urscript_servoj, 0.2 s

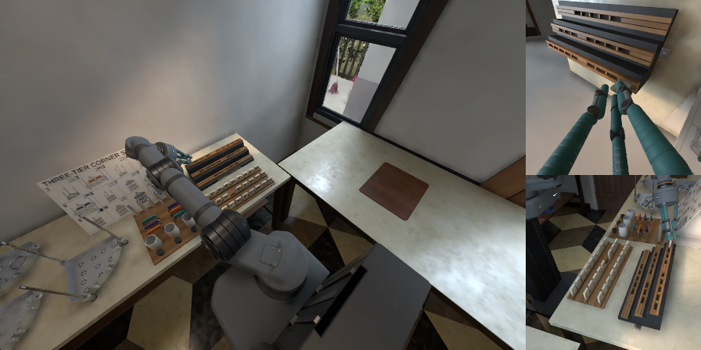R joints -28 20 79 26 -63 80 -54, 798 -22 146, 28 -57 -78, -71 42 -56, 19. Torso joints 779. Base. Camera -1 118 829, 49 -42 -76, -65 -76 0
servoj([-0.4893, 0.3507, 1.3707, 0.4528, -1.1033, 1.3922, -0.9470])
rq_move(217)
set_torso([0.779])
set_base([0.000, 0.000, 0.0000])

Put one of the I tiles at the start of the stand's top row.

servoj([-0.4748, 0.3327, 1.3742, 0.4456, -1.1045, 1.3996, -0.9515])
rq_move(203)
set_base([0.000, 0.000, -0.0001])
